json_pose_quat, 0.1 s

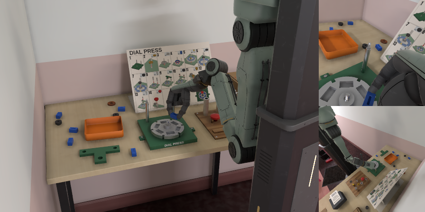R 458 47 865, -9 36 -93, 97 25 0, 16, tips 21 31 148, 20 79 150, 8 54 76, -13 52 68. Base. Camera -612 769 1588, 76 -46 -47, -52 -85 -1
{"arm": {"position": [0.458, 0.047, 0.865], "rotation": [0.149, -0.600, -0.777, -0.118], "gripper": 0.016, "thumb": [0.021, 0.031, 0.148], "index": [0.020, 0.079, 0.150], "middle": [0.008, 0.054, 0.076], "ring": [-0.013, 0.052, 0.068]}, "base": [0.000, 0.000, 0.000]}

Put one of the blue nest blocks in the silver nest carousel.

{"arm": {"position": [0.458, 0.047, 0.849], "rotation": [0.146, -0.607, -0.770, -0.129], "gripper": 0.001, "thumb": [0.022, 0.047, 0.145], "index": [0.023, 0.063, 0.146]}}
